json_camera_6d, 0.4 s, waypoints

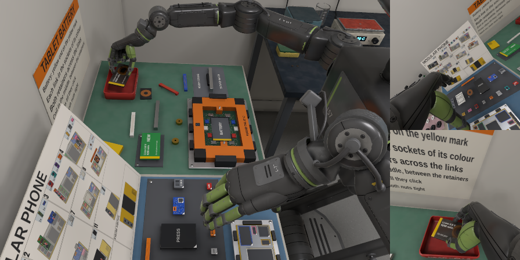R -258 -204 1070, -18 93 32, -97 -23 12, 24, tips 15 19 124, 16 72 125, 7 44 63, -10 43 56, -22 42 51. L 79 130 522, -7 68 73, 100 2 7, 96, tips 15 12 123, 21 -106 124, 4 -106 125, -13 -107 122, -28 -104 102. Base. Camera 710, 7 -68 -73
{"right": {"position": [-0.258, -0.204, 1.070], "rotation": [-0.181, 0.290, -0.940, -0.966, -0.230, 0.115], "gripper": 0.024, "thumb": [0.015, 0.019, 0.124], "index": [0.016, 0.072, 0.125], "middle": [0.007, 0.044, 0.063], "ring": [-0.010, 0.043, 0.056], "little": [-0.022, 0.042, 0.051]}, "left": {"position": [0.079, 0.130, 0.522], "rotation": [-0.034, -0.730, 0.682, 0.997, 0.020, 0.071], "gripper": 0.096, "thumb": [0.015, 0.012, 0.123], "index": [0.021, -0.106, 0.124], "middle": [0.004, -0.106, 0.125], "ring": [-0.013, -0.107, 0.122], "little": [-0.028, -0.104, 0.102]}, "base": [0.000, 0.000, 0.000]}

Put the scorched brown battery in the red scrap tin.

{"right": {"position": [-0.258, -0.201, 1.073], "rotation": [-0.171, 0.292, -0.941, -0.969, -0.220, 0.108], "gripper": 0.008, "thumb": [0.016, 0.032, 0.122], "index": [0.017, 0.060, 0.123], "middle": [0.007, 0.044, 0.064], "ring": [-0.010, 0.043, 0.056], "little": [-0.021, 0.041, 0.051]}, "left": {"position": [0.080, 0.130, 0.522], "rotation": [-0.033, -0.729, 0.684, 0.997, 0.020, 0.070], "gripper": 0.096, "thumb": [0.015, 0.012, 0.123], "index": [0.021, -0.106, 0.124], "middle": [0.004, -0.106, 0.125], "ring": [-0.013, -0.107, 0.122], "little": [-0.028, -0.104, 0.102]}, "base": [-0.001, 0.000, 0.000]}
